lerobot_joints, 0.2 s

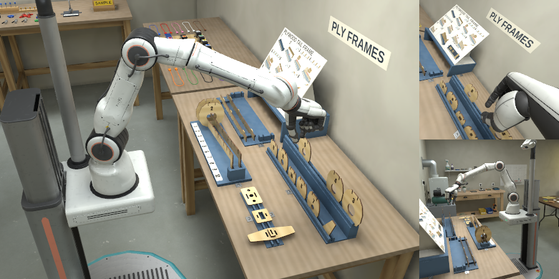R joints 19 18 94 31 51 -84, 708 -92 255, 9 5 -99, 90 42 11, 3, tips 21 49 177, 22 85 179, 9 62 105, -14 57 94, -30 55 85. Torso joints 549. Base. Camera 101 -1164 1051, 21 80 -56, 97 -26 0
{"j1.pos": 19.5, "j2.pos": 17.9, "j3.pos": 93.7, "j4.pos": 30.6, "j5.pos": 51.3, "j6.pos": -83.6, "grip.pos": 2, "thumb_x.pos": 21.2, "thumb_y.pos": 49.0, "thumb_z.pos": 176.6, "index_x.pos": 22.3, "index_y.pos": 84.5, "index_z.pos": 178.6, "middle_x.pos": 9.0, "middle_y.pos": 61.5, "middle_z.pos": 105.2, "ring_x.pos": -14.0, "ring_y.pos": 57.4, "ring_z.pos": 93.5, "little_x.pos": -30.0, "little_y.pos": 55.3, "little_z.pos": 84.5, "t1.pos": 549.2, "forward.pos": 0.0, "left.pos": 0.0, "turn_left.pos": 0.0}

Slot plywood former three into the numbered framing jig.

{"j1.pos": 22.5, "j2.pos": 21.6, "j3.pos": 88.7, "j4.pos": 29.0, "j5.pos": 49.6, "j6.pos": -79.2, "grip.pos": 2, "thumb_x.pos": 21.7, "thumb_y.pos": 48.3, "thumb_z.pos": 176.6, "index_x.pos": 22.1, "index_y.pos": 84.6, "index_z.pos": 178.6, "middle_x.pos": 8.8, "middle_y.pos": 61.9, "middle_z.pos": 104.9, "ring_x.pos": -14.1, "ring_y.pos": 57.5, "ring_z.pos": 93.5, "little_x.pos": -29.6, "little_y.pos": 55.4, "little_z.pos": 84.6, "t1.pos": 549.2, "forward.pos": 0.0, "left.pos": 0.1, "turn_left.pos": 0.0}
